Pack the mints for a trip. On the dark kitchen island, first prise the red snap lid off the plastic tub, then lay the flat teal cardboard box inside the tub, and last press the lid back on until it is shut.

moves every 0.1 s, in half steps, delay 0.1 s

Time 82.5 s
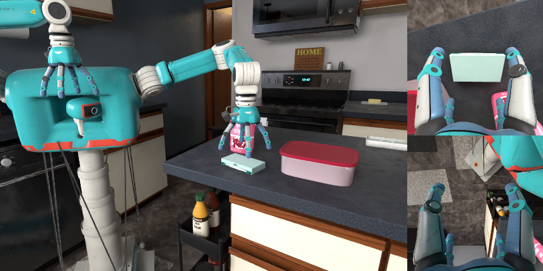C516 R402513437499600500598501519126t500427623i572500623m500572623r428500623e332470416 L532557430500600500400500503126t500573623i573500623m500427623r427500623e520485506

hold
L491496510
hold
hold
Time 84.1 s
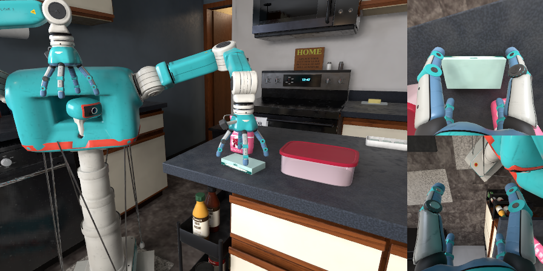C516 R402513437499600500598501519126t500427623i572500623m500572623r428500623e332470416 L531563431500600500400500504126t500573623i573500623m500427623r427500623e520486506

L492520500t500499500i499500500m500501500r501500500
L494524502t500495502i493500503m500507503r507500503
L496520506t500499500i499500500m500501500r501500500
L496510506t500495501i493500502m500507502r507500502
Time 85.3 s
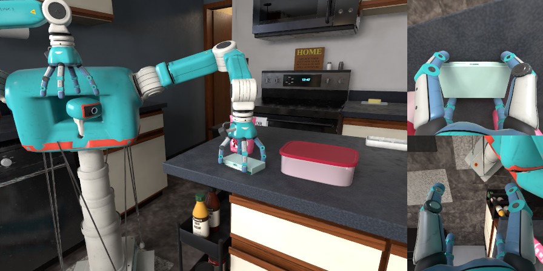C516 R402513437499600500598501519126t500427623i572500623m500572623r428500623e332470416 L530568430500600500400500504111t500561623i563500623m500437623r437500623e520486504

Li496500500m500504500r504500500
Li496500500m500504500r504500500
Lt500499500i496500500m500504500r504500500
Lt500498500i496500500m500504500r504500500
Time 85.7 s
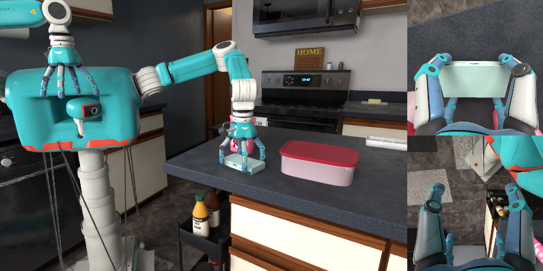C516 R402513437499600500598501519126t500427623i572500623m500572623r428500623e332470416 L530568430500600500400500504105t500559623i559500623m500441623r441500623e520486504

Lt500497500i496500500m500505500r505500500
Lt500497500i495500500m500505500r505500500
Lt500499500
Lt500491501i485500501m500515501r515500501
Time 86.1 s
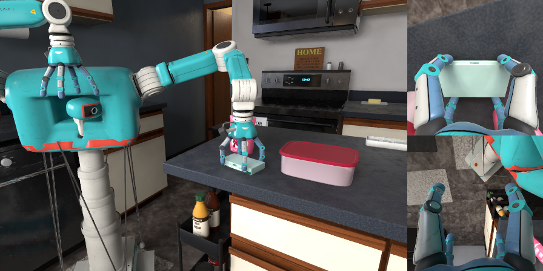C516 R402513437499600500598501519126t500427623i572500623m500572623r428500623e332470416 L530568430500600500400500504101t500558623i557500623m500443623r443500623e520486504

Lt500484500i475500499m500525499r525500499
Lt500481500i471500498m500529498r528500498
hold
Lm500527498
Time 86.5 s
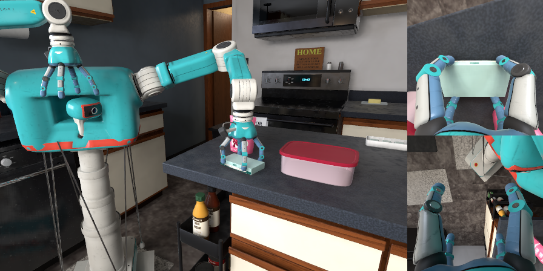C516 R402513437499600500598501519126t500427623i572500623m500572623r428500623e332470416 L530568430500600500400500504096t500555624i554500623m500446623r447500624e520486504

hold
hold
hold
L498494506
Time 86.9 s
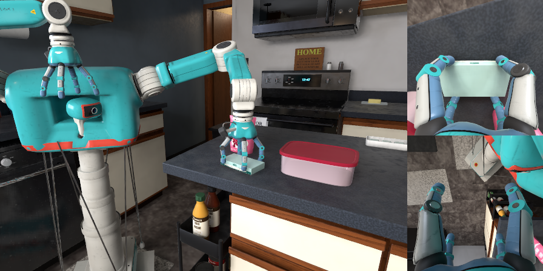C516 R402513437499600500598501519126t500427623i572500623m500572623r428500623e332470416 L530568430500600500400500504096t500555624i554500623m500446624r447500624e520486504

L498486506
L496466508
L496444508
L498420508500496500500
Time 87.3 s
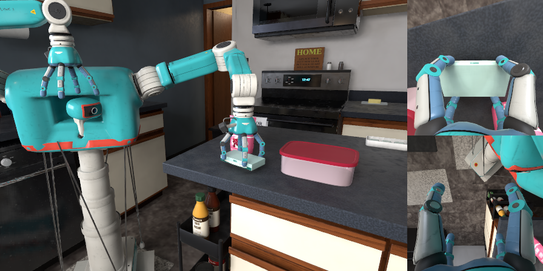C516 R402513437499600500598501519126t500427623i572500623m500572623r428500623e332470416 L530562430500600499400500504096t500555624i554500623m500446624r447500624e520486506

L499404510500492500500
L499394512502492500500
L503394514502490500500
L515414523502486500500
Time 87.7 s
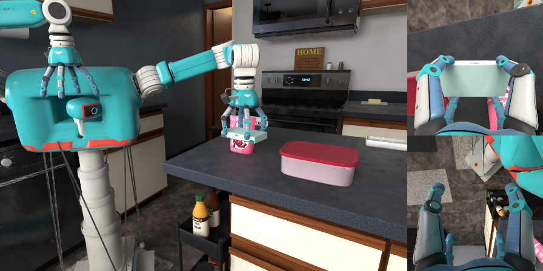C516 R402513437499600500598501519126t500427623i572500623m500572623r428500623e332470416 L532539431500600499400500497096t500555624i554500623m500446624r447500624e519484510

L532436536502482502500
L555464551500476502500
L571488564500472500500
L578500572502470500500
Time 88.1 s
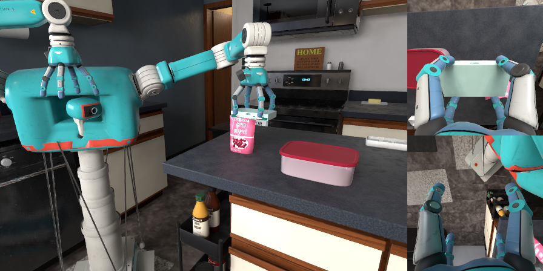C516 R402513437499600500598501519126t500427623i572500623m500572623r428500623e332471416 L546530443500600499403500477096t500555624i554500623m500446624r447500624e519487516

L578500572502470500500
L580500572502468500500i473501498m501526498r526501498
L578502570500470500500i473501498m501526498r526501498
L576502570500470502500i473501498m501527498r526501498
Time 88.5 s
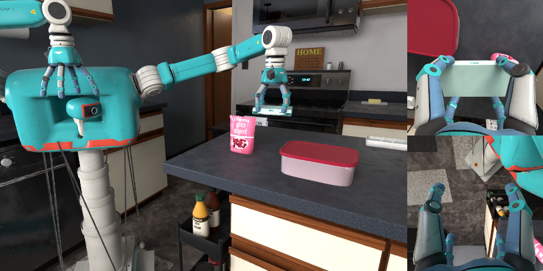C516 R402513437499600500598501519126t500427623i572500623m500572623r428500623e332471416 L563531456500600500410500457096t500555624i554500623m500446624r447500624e519489521

L571508568500470502500i473501498m501527498r526501498
L553530555500476500500i473501498m502526498r525501498
L534556538502480500500i473501498m502526498r525501498
L515580523502484500500i473501498m502526498r525501498
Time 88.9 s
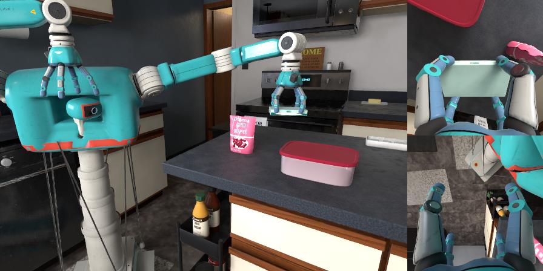C516 R402513437499600500598501519126t500427623i572500623m500572623r428500623e332471416 L577537467499600500420499441096t500555624i554500623m500446624r447500624e520490521

L501596512500488500500i473502498m502526498r526502498
L495598510500490500500i473502498m502526498r526502498
L494588508500494498500i473502498m502526498r525502498
L492566506500496498500i473502498m502526498r525502498
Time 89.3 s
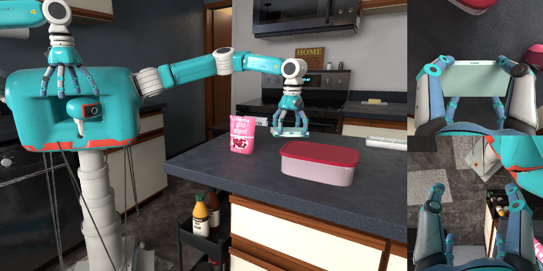C516 R402513437499600500598501519126t500427623i572500623m500572623r428500623e332471416 L579558468500600500424500435096t500555624i554500623m500446624r447500624e520491519

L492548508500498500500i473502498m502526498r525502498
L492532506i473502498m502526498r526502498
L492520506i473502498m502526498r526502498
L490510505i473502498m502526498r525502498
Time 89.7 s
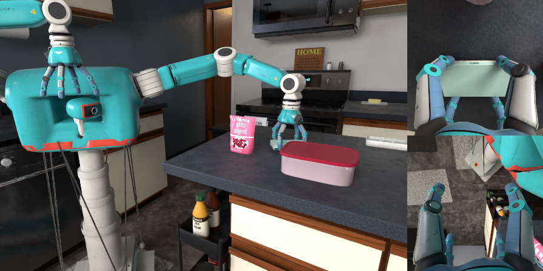C516 R402513437499600500598501519126t500427623i572500623m500572623r428500623e332470416 L579567468500600500424500435096t500555624i554500623m500446624r447500624e521491517

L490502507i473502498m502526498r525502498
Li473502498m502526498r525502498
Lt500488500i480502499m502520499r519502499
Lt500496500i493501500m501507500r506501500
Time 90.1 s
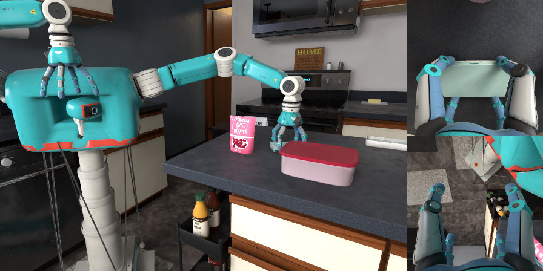C516 R402513437499600500598501519126t500427623i572500623m500572623r428500623e332470416 L579568468500600500424500435095t500555624i554500624m500446624r447500624e521492517

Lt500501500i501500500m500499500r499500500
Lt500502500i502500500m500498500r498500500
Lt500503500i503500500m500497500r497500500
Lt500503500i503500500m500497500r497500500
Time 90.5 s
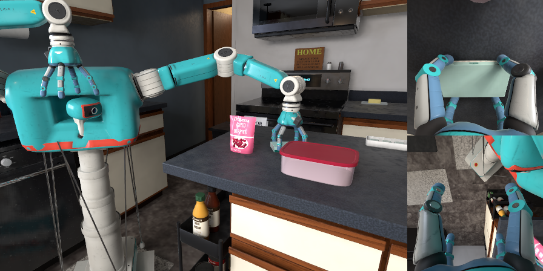C516 R402513437499600500598501519126t500427623i572500623m500572623r428500623e332470416 L579568468500600500424500435101t500558624i557500623m500443623r444500623e521492517

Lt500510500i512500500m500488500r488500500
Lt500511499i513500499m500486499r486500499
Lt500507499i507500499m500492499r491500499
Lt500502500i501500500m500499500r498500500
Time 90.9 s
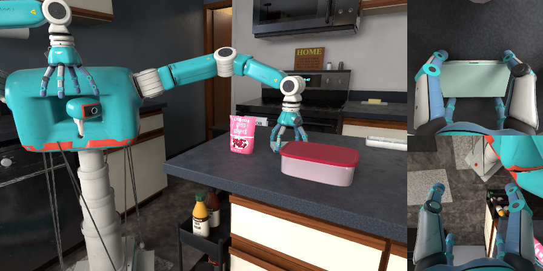C516 R402513437499600500598501519126t500427623i572500623m500572623r428500623e332471416 L579568468500600500424500435124t500569623i569500623m500431623r431500623e521492517

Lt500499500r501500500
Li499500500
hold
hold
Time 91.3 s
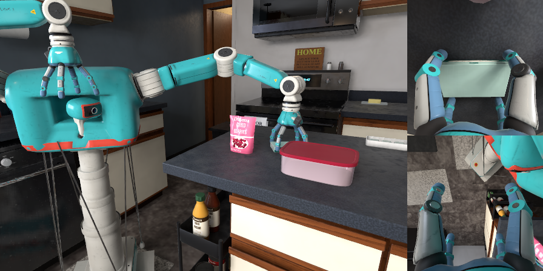C516 R402513437499600500598501519126t500427623i572500623m500572623r428500623e332471416 L579568468500600500424500435122t500567623i568500623m500432623r432500623e521492517

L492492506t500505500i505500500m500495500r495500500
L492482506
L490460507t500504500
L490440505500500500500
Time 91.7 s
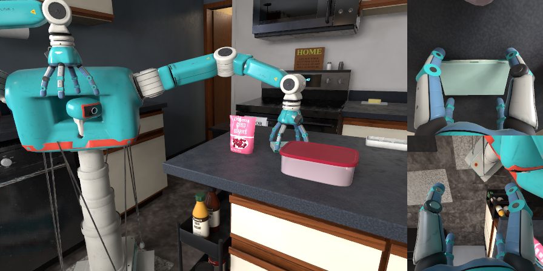C516 R402513437499600500598501519126t500427623i572500623m500572623r428500623e332471416 L579564468500600500424500435126t500572623i573500623m500427623r427500623e521491518

L490426497498504498500
L493424484498508494500
L496426462497514490500
L497430442495520486500
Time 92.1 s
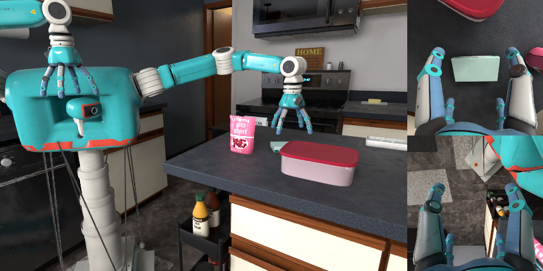C516 R402513437499600499598501519126t500427623i572500623m500572623r428500623e332470416 L580548463505600497420502439126t500573623i573500623m500427623r427500623e520490519

L497442434493524482500
L500454432493526480500
L500472430491526480500
L500488426491526480500
